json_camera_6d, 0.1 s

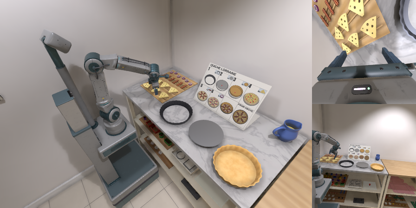R -5 -132 1207, 4 36 93, 14 92 -36, 110. Base. Camera 820, -10 -75 -65
{"arm": {"position": [-0.005, -0.132, 1.207], "rotation": [0.990, -0.143, 0.010, 0.137, 0.922, -0.363], "gripper": 0.110}, "base": [0.000, 0.000, 0.000]}

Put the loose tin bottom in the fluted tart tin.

{"arm": {"position": [-0.006, -0.132, 1.206], "rotation": [0.990, -0.144, 0.009, 0.137, 0.922, -0.363], "gripper": 0.110}, "base": [0.011, 0.000, -0.003]}
